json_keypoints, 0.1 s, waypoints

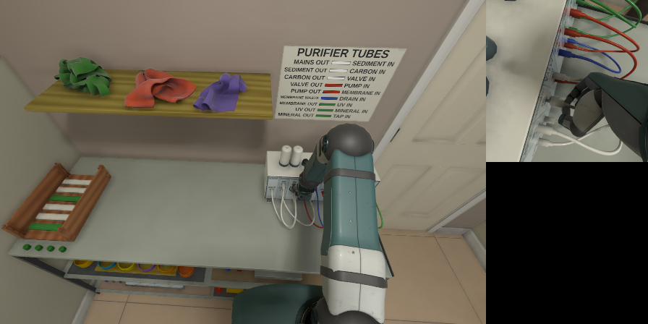R 612 -40 925, 48 51 -72, -21 -73 -65, 0, tips 16 36 106, 19 52 107, 7 45 64. Base. Head 2 48. Camera 16 176 1794, 67 2 -74, 4 -100 0
{"arm": {"points": [554.7, -101.4, 1011.4, 613.9, -33.1, 931.9, 609.7, -47.6, 918.8], "thumb": [16.4, 36.1, 105.6], "index": [19.2, 51.6, 107.2], "middle": [6.6, 44.6, 63.5]}, "base": [0.0, 0.0, 0.000], "head": [0.036, 0.839]}

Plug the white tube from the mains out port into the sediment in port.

{"arm": {"points": [573.3, -101.6, 1013.6, 632.0, -33.2, 933.8, 627.9, -47.8, 920.7], "thumb": [21.1, 57.7, 91.6], "index": [24.4, 30.3, 90.9], "middle": [6.6, 44.8, 63.1]}, "base": [0.2, 0.0, 0.000], "head": [0.032, 0.837]}
